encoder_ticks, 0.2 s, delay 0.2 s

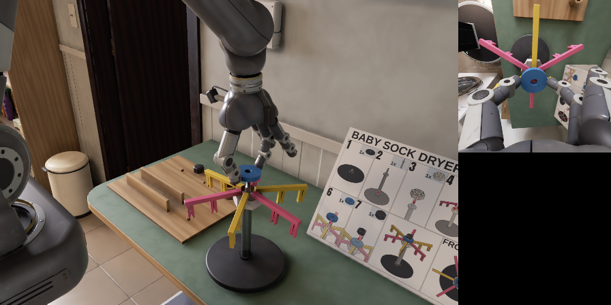R joints -20 16 -33 121 3 49 -35, 516 -71 1105, 8 1 -100, 100 -2 8, 50, tips 0 -39 176, 30 108 170, 0 35 178, -30 109 170. Torso joints 877. Base. Camera -2 -524 1497, 63 62 -46, 70 -71 1
1815,2233,1667,3420,2077,2604,1655,50,0,-39,176,30,108,170,0,35,178,-30,109,170,877,0,0,2048

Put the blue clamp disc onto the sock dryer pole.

1827,2252,1678,3427,2104,2577,1646,35,0,-33,174,30,109,169,0,25,176,-30,109,170,877,0,0,2048
